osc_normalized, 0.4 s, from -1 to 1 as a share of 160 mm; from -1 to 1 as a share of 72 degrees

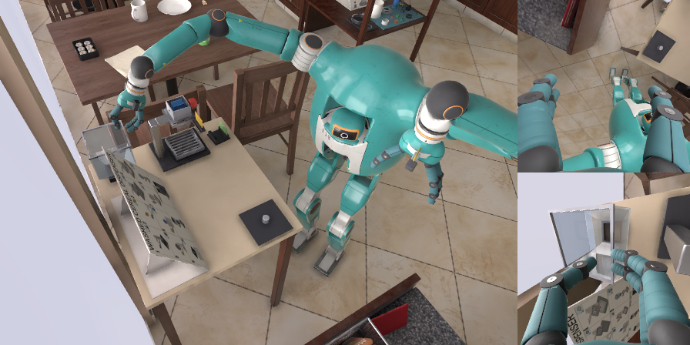R 603 -581 220, 42 -17 -89, -83 33 -46, 20, tips 0 -19 146, 12 18 146, -12 18 146. L 392 283 483, 0 0 -100, 6 -100 0, 126, tips 0 75 145, 12 -74 147, -12 -74 147. Base. Camera 1039 362 1167, -49 -39 -78, -66 75 4

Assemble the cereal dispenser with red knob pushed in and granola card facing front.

[-0.003, -0.002, -0.021, 0.000, 0.000, 0.000, 0.68, 0.000, 0.000, 0.000, 0.000, 0.000, 0.000, 0.000, 0.000, 0.000, 0.000, 0.000, 0.000, 0.000, 0.000, 0.000, -1.00, 0.000, 0.000, 0.000, 0.000, 0.000, 0.000, 0.000, 0.000, 0.000, 0.000, 0.000, 0.000]
